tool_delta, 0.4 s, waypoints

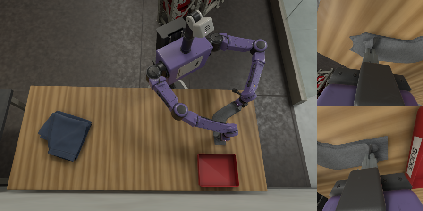R 491 1440 273, 0 100 0, -6 0 -100, 3. L 635 1439 507, 0 100 0, -85 0 -52, 3. Base. Camera 2274, 3 94 33, 100 -4 0

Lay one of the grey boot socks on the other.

R502500504500500500497 L501498503500500500497 B500500500
